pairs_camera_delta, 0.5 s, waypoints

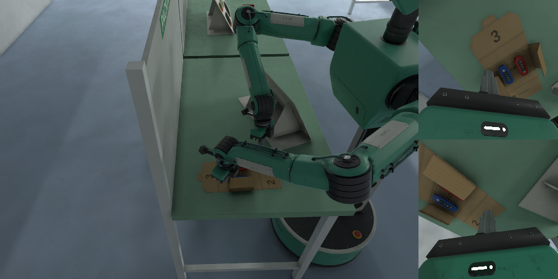R 220 37 1219, 8 81 58, 60 -50 62, 0. L 60 150 1111, 1 56 83, 61 -66 44, 0. Base. Camera 980, -1 -70 -72

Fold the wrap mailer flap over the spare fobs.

R: position x=+82 y=+65 z=-9 rotation rx=+14.6 ry=+35.2 rz=+22.1 grip=+1 | L: position x=-57 y=-9 z=+67 rotation rx=-8.7 ry=+26.6 rz=+32.0 | base forward=+0 left=+0 turn_left=+0.0
